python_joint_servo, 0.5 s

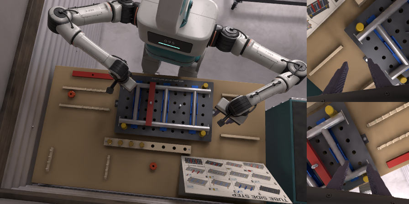R joints 126 40 -114 122 -66 77 97, 359 -149 941, 0 1 -100, -40 -92 -1, 50. L joints 116 75 -100 120 103 -99 -155, 360 340 951, 0 0 -100, -34 -94 0, 56. Torso joints 292. Base. Camera 659 95 2110, -23 -8 -97, -30 95 -1
right.servo_j([2.206, 0.700, -1.989, 2.125, -1.152, 1.342, 1.688])
right.gripper.move(0.050)
left.servo_j([2.022, 1.318, -1.751, 2.100, 1.800, -1.736, -2.702])
left.gripper.move(0.056)
torso.move(0.292)
base.move(0.000, 0.000, 0.000)

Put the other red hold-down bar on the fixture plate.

right.servo_j([2.286, 1.227, -2.164, 2.282, -1.340, 1.498, 2.031])
right.gripper.move(0.053)
left.servo_j([2.021, 1.316, -1.751, 2.101, 1.799, -1.736, -2.701])
